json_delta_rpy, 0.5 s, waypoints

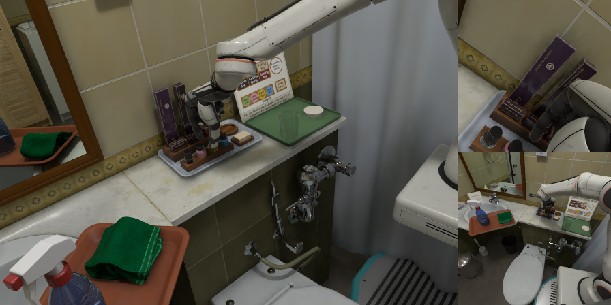R 647 354 72, 7 0 -100, 99 -16 6, 24, tips 21 34 177, 22 98 178, 9 61 103, -14 57 90, -31 56 81. Base. Camera -34 878 577, 63 -55 -55, -71 -69 -12

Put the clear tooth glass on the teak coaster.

{"arm": {"position": {"x": -70.3, "y": -119.9, "z": 53.1}, "rotation": {"roll": 8.4, "pitch": -0.8, "yaw": -23.2}, "grip": 0.31, "thumb": {"thumb_x": 0.0, "thumb_y": -12.0, "thumb_z": 0.0}, "index": {"index_x": -0.9, "index_y": 12.5, "index_z": 0.1}, "middle": {"middle_x": -0.3, "middle_y": 0.7, "middle_z": 1.9}, "ring": {"ring_x": 0.0, "ring_y": 0.0, "ring_z": 3.0}, "little": {"little_x": 0.4, "little_y": -1.1, "little_z": 3.9}}, "base": {"forward": 0.1, "left": 0.1, "turn_left": 0.0}}
